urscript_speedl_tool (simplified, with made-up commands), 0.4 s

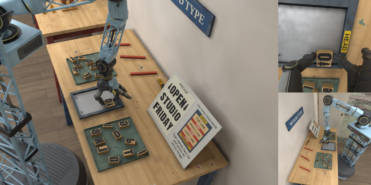R -110 1241 1173, 3 100 -1, 92 -2 40, 48, tips 0 -37 176, 30 116 164, 0 34 178, -30 119 162. Base. Camera 2139, 4 71 71, 100 -5 0

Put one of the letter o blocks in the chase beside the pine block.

speedl(in_tool([-0.005, 0.000, 0.005, 0.00, 0.00, 0.00]), a=5)
rq_move(199)
set_thumb([0.000, 0.000, 0.000])
set_index([0.000, 0.000, 0.000])
set_middle([0.000, 0.000, 0.000])
set_ring([0.000, 0.000, 0.000])
set_base([0.000, 0.000, 0.000])
